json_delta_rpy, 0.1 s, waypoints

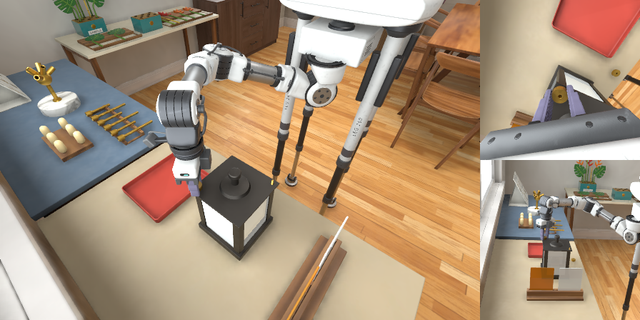R 779 -63 203, 0 0 -100, -80 -60 0, 27. Base. Camera 995 247 662, -55 -43 -71, -61 79 -1

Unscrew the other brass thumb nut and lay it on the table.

{"arm": {"position": {"x": -0.6, "y": 0.1, "z": 0.2}, "rotation": {"roll": 0.0, "pitch": 0.0, "yaw": 44.7}, "grip": 0.00}, "base": {"forward": 0.3, "left": -0.2, "turn_left": 0.0}}
